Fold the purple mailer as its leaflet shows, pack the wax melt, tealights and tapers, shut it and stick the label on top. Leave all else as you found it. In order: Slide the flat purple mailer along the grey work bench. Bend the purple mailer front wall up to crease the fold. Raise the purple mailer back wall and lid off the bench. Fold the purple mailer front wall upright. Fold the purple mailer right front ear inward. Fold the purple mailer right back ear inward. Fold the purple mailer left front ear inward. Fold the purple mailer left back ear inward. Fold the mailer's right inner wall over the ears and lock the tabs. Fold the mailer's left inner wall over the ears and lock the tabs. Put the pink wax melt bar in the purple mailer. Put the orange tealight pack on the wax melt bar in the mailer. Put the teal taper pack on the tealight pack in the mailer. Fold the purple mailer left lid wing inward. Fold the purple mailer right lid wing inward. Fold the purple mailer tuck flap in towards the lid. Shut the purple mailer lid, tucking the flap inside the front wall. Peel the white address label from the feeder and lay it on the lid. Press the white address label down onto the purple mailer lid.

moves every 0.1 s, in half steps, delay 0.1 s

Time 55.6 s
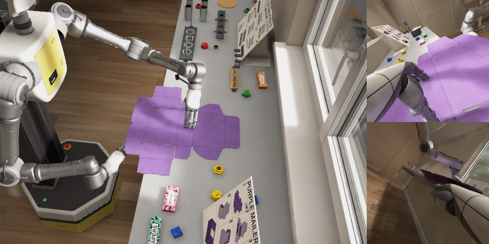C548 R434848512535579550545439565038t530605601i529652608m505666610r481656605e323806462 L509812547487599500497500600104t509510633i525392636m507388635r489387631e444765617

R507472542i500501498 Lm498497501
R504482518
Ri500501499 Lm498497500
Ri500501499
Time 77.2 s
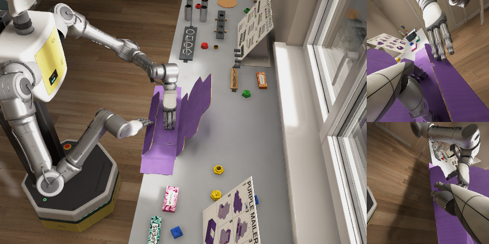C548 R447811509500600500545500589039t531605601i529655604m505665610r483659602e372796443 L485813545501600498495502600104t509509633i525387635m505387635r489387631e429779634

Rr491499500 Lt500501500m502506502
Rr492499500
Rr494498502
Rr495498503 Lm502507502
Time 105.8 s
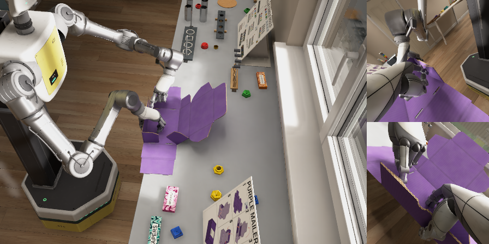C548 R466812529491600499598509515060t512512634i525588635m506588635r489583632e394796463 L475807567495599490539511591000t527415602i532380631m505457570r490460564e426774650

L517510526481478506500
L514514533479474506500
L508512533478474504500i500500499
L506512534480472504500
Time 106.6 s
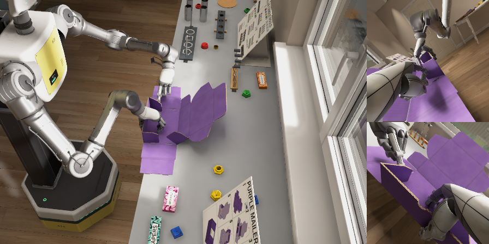C548 R466812529491600499598509515060t512512634i525588635m506588635r489583632e394796463 L478811581500594466501534594000t527415602i532380630m505457570r490460564e406782663

L487494564500474500500i499501501
L508482576504490500500
L537478578508500501500
L562486570510504501500
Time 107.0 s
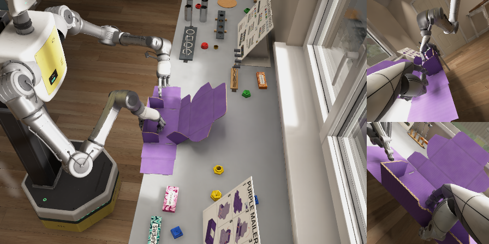C548 R466812529491600499598509515060t512512634i525589635m506588635r489583632e395796463 L478809594504595468490532594000t527415602i531381631m505457570r490460564e398781670

L578500550508504501500
L590512532506504501500
L595520520
L597522518506502499500
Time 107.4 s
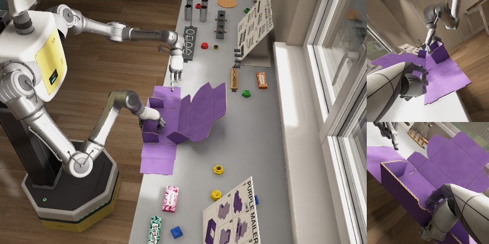C548 R466812529491600499598509515060t512512634i525588635m506588635r489583632e395796463 L498811605501596472492528596000t527415602i531381631m505457570r490460564e415773665

L595520508
L589514490
L569508472
L540502459
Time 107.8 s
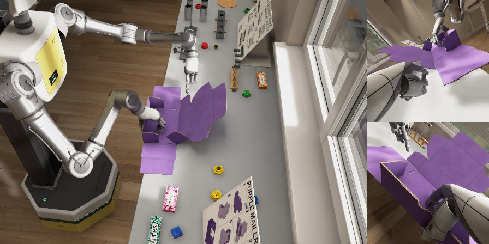C548 R466812529491600499598509515059t512512634i525588635m506587635r489583632e394796463 L516814604501596473493527596000t527415602i531381631m505457570r490460564e431767652

L513500454
L497498454
L482494466500494498500
L460486480500486498500
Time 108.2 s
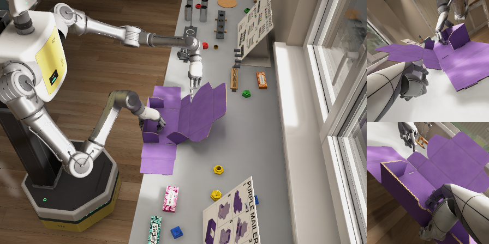C548 R466812529491600499598509515060t512512634i525588635m506588635r489583632e395796463 L517814596502596474493526596000t527415602i531381631m505457570r490460564e433767648

L443486494498478498500
L437488499498472500500
L437490495496478500500i501500500
L436484485492496499500
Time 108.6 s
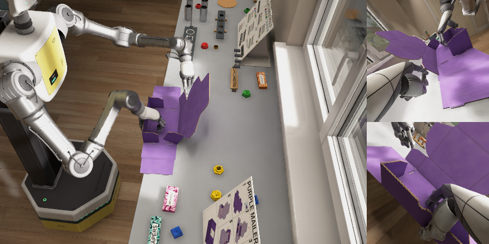C548 R466812529491600499598509515060t512512634i525588635m506588635r489583632e394796463 L506812595506596474477527594000t527415602i530381631m505457570r490460564e420775657

L438484471490510497500
L445486458490516497500
L458488446488514499500
L473490439488506499500
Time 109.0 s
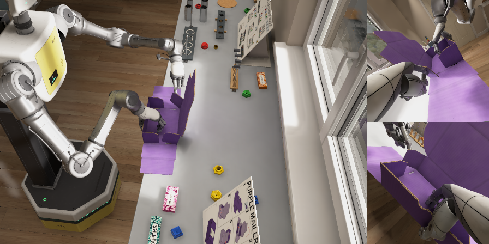C548 R466812529491600499598509515060t512512634i525588635m506588635r489583632e394796463 L495809588507594467483533593000t527415602i530383632m505457570r490460564e411779662

L487492437492492499500i502498499
L496494442498476500500
L501492452506468501500i501497499
L505492455515468504500i501497499
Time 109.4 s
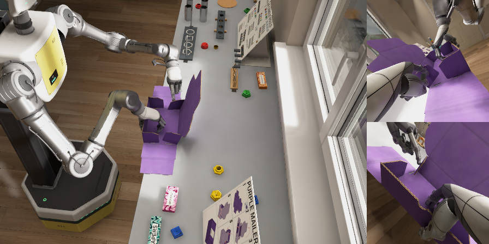C548 R466812529491600499598509515060t512512634i525588635m506588635r489583632e395796463 L493807575510593466472536589000t527415602i532382631m505457570r490460564e408785657

L510492461519470508500
L510494465523472510500i500498499
L511498469523472510500
L513502472523470512500
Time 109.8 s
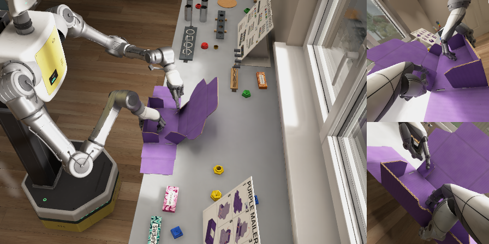C548 R466812529491600499598509515060t512512634i525588635m506588635r489583632e395796463 L495807569509598482452520585000t527415602i532380631m505457570r490460564e412787650

L512504479519476510500i499499500
Li499500500
hold
hold
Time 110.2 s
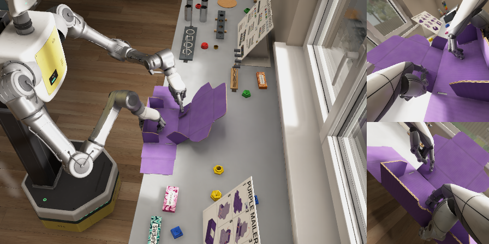C548 R466812529491600499598509515060t512512634i525588635m506588635r489583632e395796463 L496807566506599491442511581000t527415602i532380630m505457570r490460564e416787645

Li499501500
hold
hold
Li499501501
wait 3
Li500501500
hold
Li500501500
hold
hold
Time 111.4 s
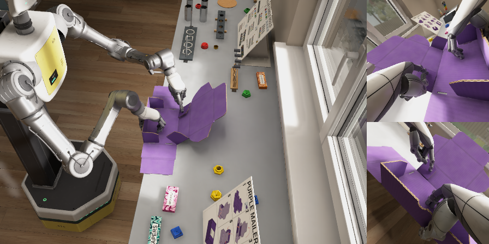C548 R466812529491600499598509515060t512512634i525588635m506588635r489583632e395796463 L496807567506599491442511581000t527415602i531382631m505457570r490460564e416787645

L493496509493510495500
L488496517485520492500
L487496526481524490500
L489498527479524488500
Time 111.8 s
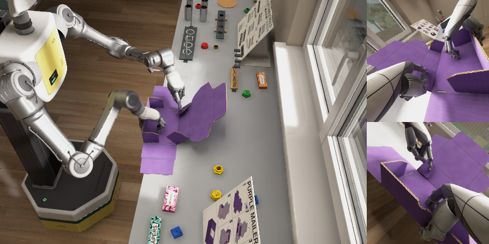C548 R466812529491600499598509515060t512512634i525588635m506588635r489583632e395796463 L495807569510598482453521586000t527415602i531382631m505457570r490460564e412786651

L489500527477526488500i500499500
L489506527479526492500
L492506533483526496500
L494504541490528497500
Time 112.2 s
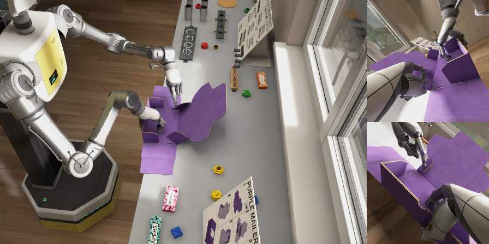C548 R466812529491600499598509515060t512512634i525588635m506588635r489583632e395796463 L493807574512594467469535588000t527415602i531381631m505457570r490460564e408785657

L500502552498530498500
L501500564504526502500
L490488574504516504500
L476468577504504502500
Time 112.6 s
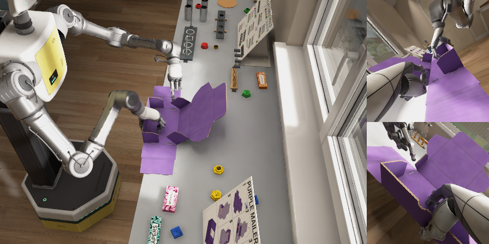C548 R466812529491600499598509515059t512512634i525588635m506587635r489583632e395796463 L492807588505593464486536592000t527415602i531381631m505457570r490460564e410778665

L463448564508494503500
L454434543515486504500
L452424519521482506500
L454426503521480506500e488464536
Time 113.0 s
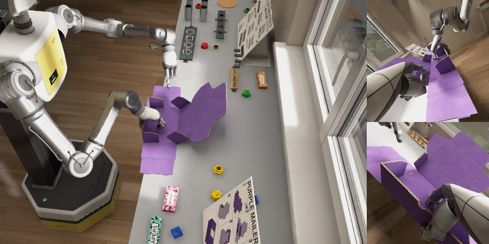C548 R466812529491600499598509515060t512512634i525588635m506588635r489583632e394796463 L483795598506596474478527594000t527415602i531381631m505457570r490460564e403770677

L472452497514486502500
L490482497
hold
hold
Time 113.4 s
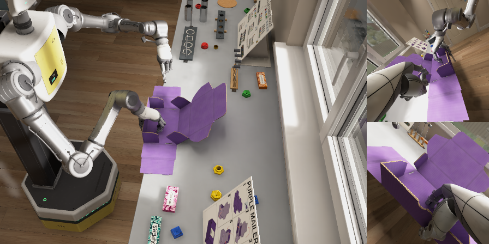C548 R466812529491600499598509515059t512512634i525588635m506587635r489583632e394796463 L480789599507598480472521594000t527415602i531381631m505457570r490460564e402767679

Lt499502502
L498498498t496514514i498502501m500502510r500502505
Lt490546532i496504503m500489542r499501529
Lt485574531i495508504m501455561r498478558
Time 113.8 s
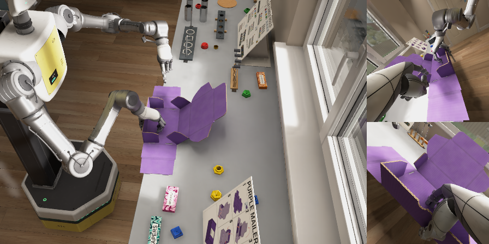C548 R466812529491600499598509515059t512512634i525588635m506587635r489583632e394796463 L480789599506598480472521594000t523430618i529382632m505459584r490463573e402767679

Lt487572517i496505502m501432551r498441560
Lt491552501i498503501m501449523r500435536
Lt496527496m501476503
Lt498513497m500488499r501482499
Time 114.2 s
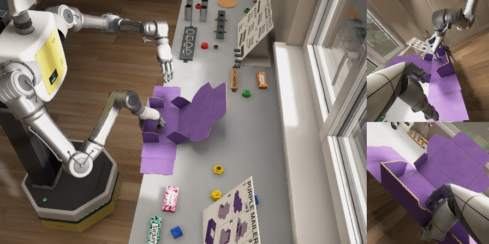C548 R466812529491600499598509515059t512512634i525588635m506587635r489583632e394796463 L480789599506598480472521594094t510502635i525388635m506397636r488404633e402767679

Lr500487499
Lm500494500
L503496494495496507500t500497500i500506500m500507500r500504499
L510494485483490514500t501493501i500509501m500512501r500511499
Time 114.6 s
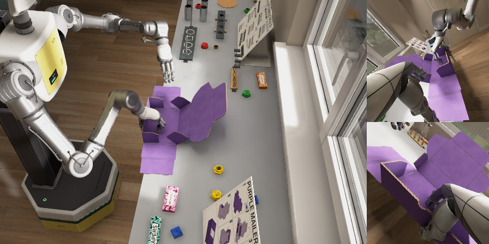C548 R466812529491600499598509515060t512512634i525588635m506587635r489583632e394796463 L480789598505598479471522593104t509509633i525390635m506389635r489390632e402767679

L518492480476486521500t501491500i500511500m500512500
L520494478474484523500t502490500i500510500m500510500r500505500
L520492478474482523500t502490500i500505500m500505500r500506500
L518492478474482521500t501495500i500504500m500504500
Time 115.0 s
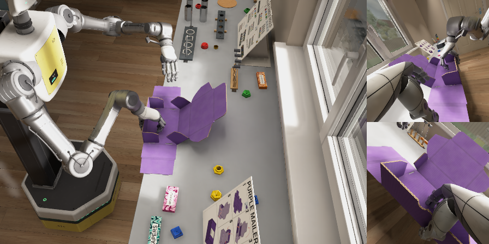C548 R466812529491600499598509515059t512512634i525588635m506587635r489583632e394796463 L484787593493592461456532584078t511497634i525403635m506404635r489401631e404771675

L518494478474484521500i500501500m500501500r500504500
L518494478474484523500t500499500i500502500m500501500
L517494476474484523500t500498500
L515496476476482521500
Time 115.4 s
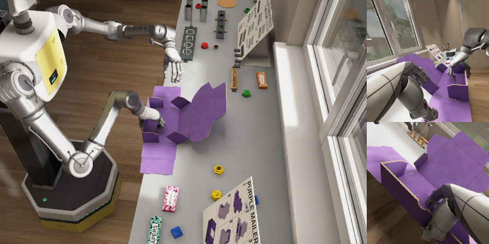C548 R466812529491600499598509515059t512512634i525588635m506587635r489583632e394796463 L487786589485583446443538573074t511495634i525404635m506405635r489405631e405775671

L515498476476482521500i500501500
L515496474474484523500
L515498474474484523500
L515498472474482521500
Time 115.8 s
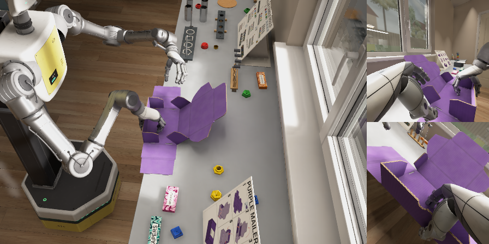C548 R466812529491600499598509515059t512512634i525588635m506587635r489583632e394796463 L491785583480566428427539557072t511493634i525405635m506405635r489405631e404781665

L515500470474482521500
L513502468474484523500
L512504466474484523500
L512504466474482523500
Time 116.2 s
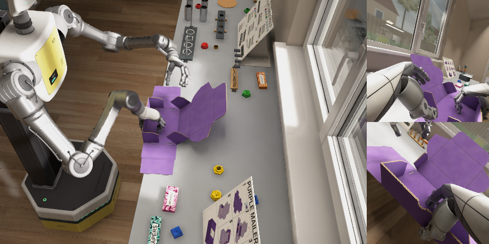C548 R466812529491600499598509515059t512512634i525588635m506587635r489583632e394796463 L494784577479550416417536542072t511493634i525405635m506405635r489405631e403785661

L510504465474482521500
L510506463474484521500
L510508461474484523500
L510508461474482523500
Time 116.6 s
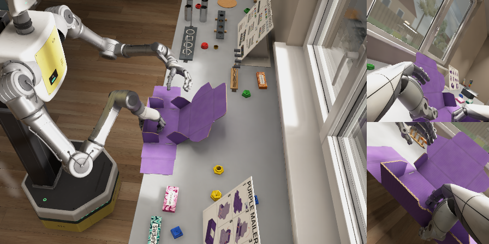C548 R466812529491600499598509515059t512512634i525588635m506587635r489583632e394796463 L497785568484528405406526523072t511493634i525405635m506405635r489405631e400793652

L508508459476482521500
L508508459476482521500
L504510467480486518500
L496514482489494513500
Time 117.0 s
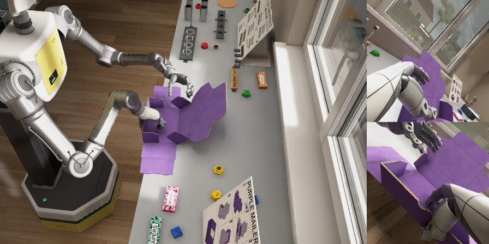C548 R466812529491600499598509515059t512512634i525588635m506587635r489583632e394796463 L499786561492511401402515510072t511493634i525405635m506405635r489405631e397798645

L489518495
L488520499500500504500
L484516500
L478510500500500502500
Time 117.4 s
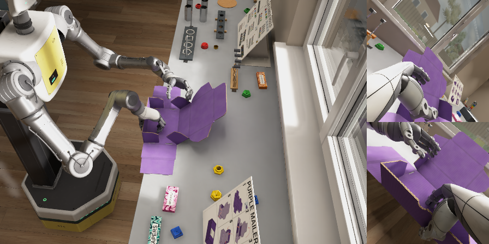C548 R466812529491600499598509515059t512512634i525588635m506587635r489583632e394796463 L497790560493508401401510508072t511493634i525405635m506405635r489405631e393800643

L474502501
L472496501
L470490501
L468492502
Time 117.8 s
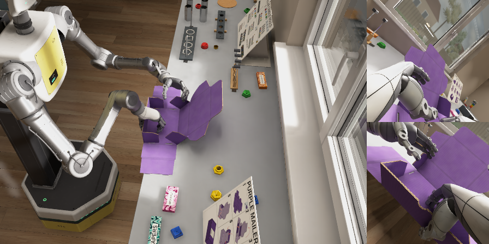C548 R466812529491600499598509515060t512512634i525588635m506587635r489583632e394796463 L492790560493508401401510508072t511493634i525405635m506405635r489404631e390801644

L466496500
L466498500500500500500
L466500500
L466502500
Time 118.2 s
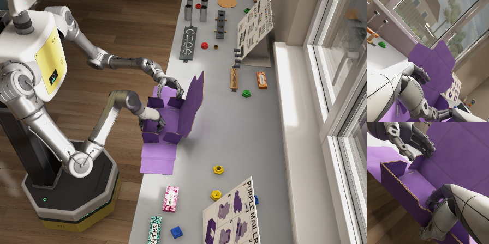C548 R466812529491600499598509515060t512512634i525588635m506587635r489583632e395796463 L485789561493508401401510508072t511493634i525405635m506405635r489404631e384802646

L466506500
L468508500
L474510501500500496500
L484510500500500486500r499501501
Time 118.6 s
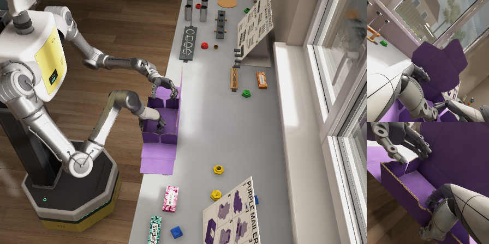C548 R466812529491600499598509515060t512512634i525588635m506588635r489583632e395796463 L478791561494508401401511507072t511493634i525405635m506405635r489404631e376804647

L492510499500500480500
L496510498498502480500
L496506498498500484500r499502500
Ri500501500m500502500r500508500
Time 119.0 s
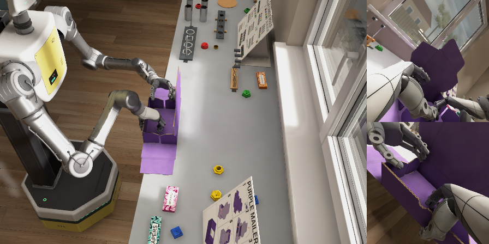C548 R466812529491600499598509515059t512512634i525588635m506588635r489583632e395795463 L477792561495508400403524507068t512489634i525405635m506405635r488405632e375804646

Ri500502500m500503500 L498506498t499505500
Ri500502501m500503501 Lt499506500
Ri500501501m500503501 Lt499507500
Ri500501501 Lt499508499r500500499
R494504499498500500500t500498501i500504501m500505501r500502500 Lt498510499i500499500m500499500r500498499
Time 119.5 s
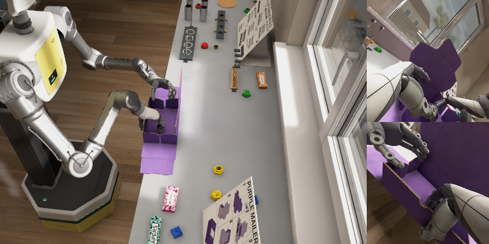C548 R465812529491600499598509515060t512512634i525589635m506589635r489590632e395795463 L477792561495509401403525507067t512489634i525405635m506405635r488405632e375804647

R488492497499500494500m500506501 L496504498500500500500t498511499
R486464498501500488500t500498500i500504500 Lt498512499r500498500
R488428499504500481500m500501500 Li500499500m500499500r499498500
R492404499504500477500i500499499m500498499e521484492 Lt499509499r499499501
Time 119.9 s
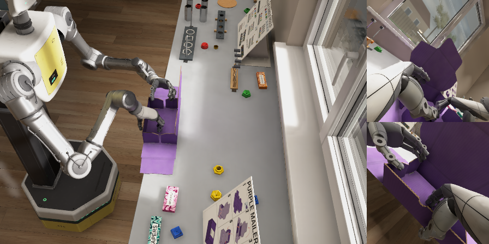C548 R464807528498600500599502515067t512510634i525593636m506594636r489592632e393796462 L477792561495509401403524507073t511494634i525404635m506404635r490403631e375804647

R496400498502500480500
R500422498500500486500 Lt499505499i500501500
R500460500m500499500 Lt500501500
Lt499500500r499501500
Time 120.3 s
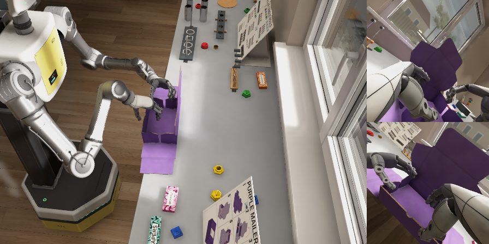C548 R464790528510599501598490515066t512510634i525592635m506592635r489592631e398793461 L477792561495509401403524507076t511496634i525404635m506404635r490402632e375804647

hold
Lt500501500
hold
hold
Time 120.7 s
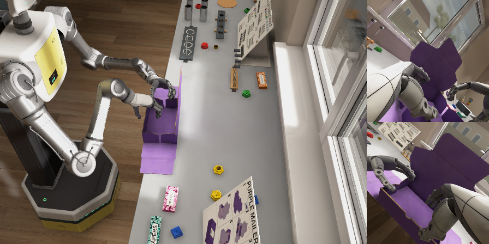C548 R464789528510599501598489515065t512510634i525592635m506592635r489592631e399793461 L477792561495509401403524507071t512492635i525405635m506404635r490403631e375804647

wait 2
Rt500498500i500503501m500501500r500499500
Rt499492501i500510502m500507501r499483495
Rt497485500i500513501m500514501r499458475
Rt497483499i501516498m500518500r500456455
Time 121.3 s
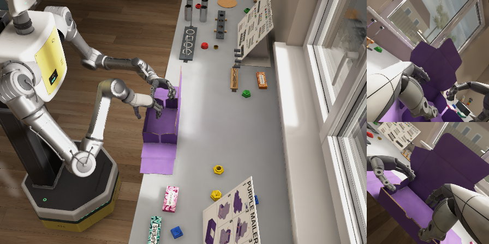C548 R464789528510599501598490515072t511507634i525596636m506594635r489587631e399793461 L477792561495509401403524507071t512491635i525405635m506404635r490403631e375804647

Rm500514499r502472452
Rt499494499
Rr501498488
Rr500500494
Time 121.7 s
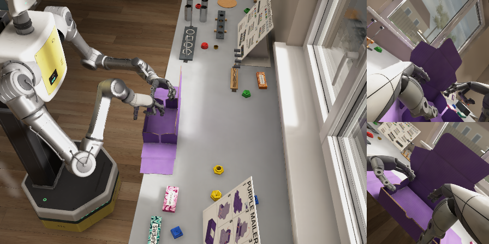C548 R464789528510599501598490515104t509490633i526612635m506612635r489543577e399793461 L477792561495509401403524507071t512491635i525405635m506404635r490403631e375804647

R499498492502498500500r500501495
R507494455504490498500
R517488414504482498500
R520484389506478497500
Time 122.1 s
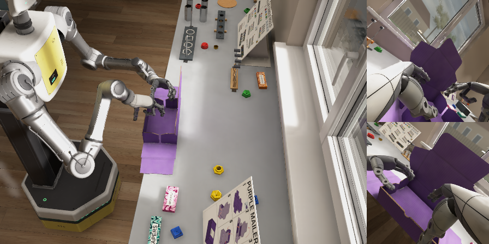C548 R464789525511599502598489517104t509490633i526612635m506613635r489543572e397792458 L477792561495509401403524507071t512491635i525405635m506404635r490403631e375804647

R518486387508480497500
R513490398515486494500
R506494409523496493500
R496498428529506493500
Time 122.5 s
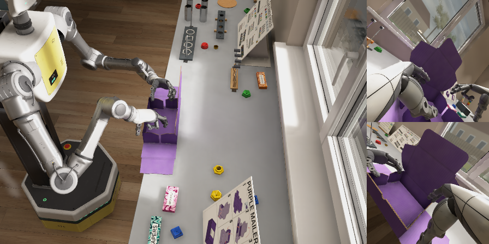C548 R469786501513598513594484530104t509490633i526612635m506613635r489543571e381787434 L477792561495509401403524507071t512491635i525405635m506404635r490403631e375804647

R490502447534512494500
R486508463536516494500
R486508467534518496500
R485510471534518496500
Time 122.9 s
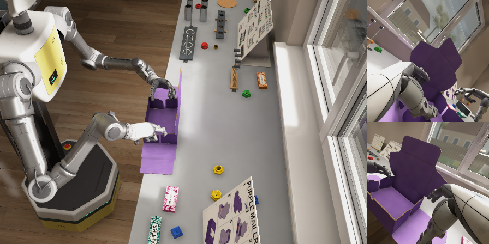C548 R467786492518593532595475519104t509490633i526612635m506613635r489543571e368790432 L477792561495509401403525507071t512491635i525405635m506404635r490403631e375804647

R485510473534518496500
R483510476534518496500
R483508476534518496500t500503501i500495501m500498500
R483510476534518496500t501506501i500492501m500494500
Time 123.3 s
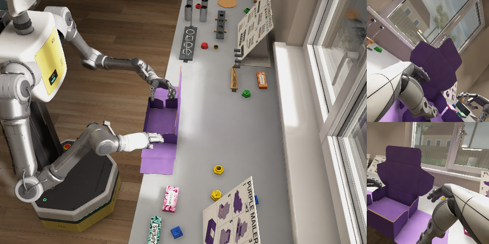C548 R464788486526580553595470498104t509490633i526612635m506613635r489543571e351797438 L477792561495509401403525507071t512491635i525405635m506404635r490403631e375804647

R485510475534520496500t501509500i500489500m500491500
R483510476534518494500t502510500i500490500m500490500
R483512476534518494500t502510500i500490500m500490500
R483512476534518496500t502510500i500494500m500489500
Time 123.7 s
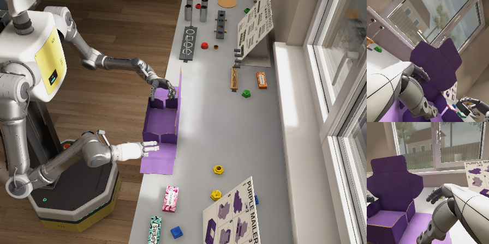C548 R461789481537564567593470478083t510501634i526599635m506602635r489543571e338802446 L477792561495509401403524507071t512491635i525405635m506404635r490403631e375804647

R481512478534518496500t501504500i500495500m500495500
R478514480534518496500t501504500i500496500m500495500
R474516485534518496500i500498500m500498500
R471520489534516494500t501513500i499494500m500493500r500500498
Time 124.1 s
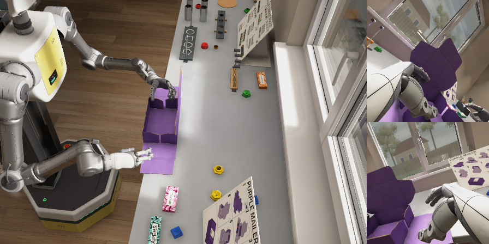C548 R459791477546548575589475461070t512508634i526593635m506594635r489543571e330805454 L477792561495509401403524507071t512491635i525405635m506404635r490403631e375804647

R465524494534516494500t500502500i500499500m500498500r499500500
R454532499535514492500t500506500i500496500m500496500r500500499
R443538508535514492500t499496500i500502500m500501500r500500501
R435544515535512490500
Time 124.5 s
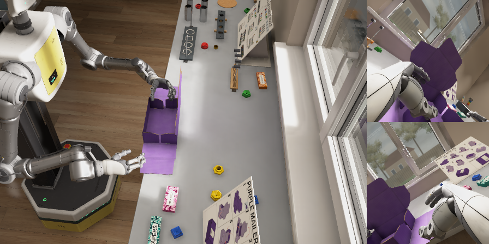C548 R452795476556526578583483446059t513514634i526589635m506590635r489543571e317806464 L477792561495509401403524507071t512491635i525405635m506404635r490403631e375804647

R438546519533510490500i500502500
R453548513529508493500e444458448
R472554505522508496500e474468443
R482556502518506498500e490504523
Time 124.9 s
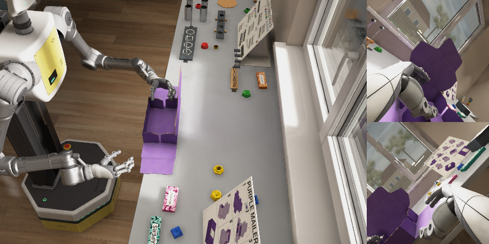C548 R440804479564504577577492437063t512512634i525590635m506590635r489543571e302799463 L477792561495509401403525507071t512491635i525405635m506404635r490403631e375804647

R488560503518506498500e506534606
R501578506517504494500e529542620
R525582505513504494500e554536570 L498504500498500500500
R560550497e570528496
